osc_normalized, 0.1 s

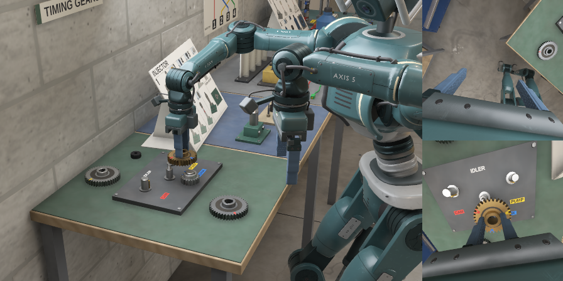R 530 -100 104, -1 0 -100, -40 -92 0, 33. L 318 344 287, 0 0 -100, 0 -100 0, 110. Base. Camera 509 1302 789, -4 -91 -42, -100 4 0

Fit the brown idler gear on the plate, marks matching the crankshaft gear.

[0.059, -0.001, 0.001, 0.012, 0.007, 0.082, 1.00, 0.000, 0.000, 0.000, 0.000, 0.000, 0.000, -1.00, 0.000, 0.000, 0.000]
